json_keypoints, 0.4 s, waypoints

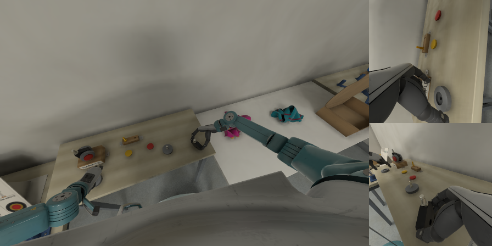R 384 -162 35, -51 50 -70, 79 60 -14, 51, tips 15 13 124, 21 80 126, 4 78 125. L 321 357 39, 18 45 -88, -93 37 0, 57, tips 15 2 124, 15 -96 125, 6 -44 74. Base. Camera 98 -17 651, 58 -14 -80, -23 -97 0
{"right": {"points": [445.3, -221.6, 119.0, 356.1, -183.4, 39.9, 412.1, -140.5, 29.6], "thumb": [15.3, 12.6, 124.5], "index": [20.8, 79.7, 125.5], "middle": [3.8, 78.3, 125.5]}, "left": {"points": [300.3, 303.8, 144.0, 285.5, 371.5, 38.7, 357.3, 343.1, 38.6], "thumb": [15.0, 2.5, 124.3], "index": [15.0, -95.8, 124.9], "middle": [6.4, -43.6, 74.5]}, "base": [0.0, 0.0, 0.000]}

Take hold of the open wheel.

{"right": {"points": [451.0, -229.0, 108.5, 363.7, -182.0, 35.2, 407.7, -147.6, 26.7], "thumb": [16.1, 31.4, 121.7], "index": [20.3, 68.6, 124.3], "middle": [4.0, 73.0, 124.4]}, "left": {"points": [302.1, 310.1, 131.2, 292.5, 375.8, 25.9, 354.0, 351.4, 25.8], "thumb": [15.1, -4.9, 124.3], "index": [15.0, -85.7, 124.9], "middle": [6.5, -43.4, 73.8]}, "base": [0.1, -0.1, 0.000]}
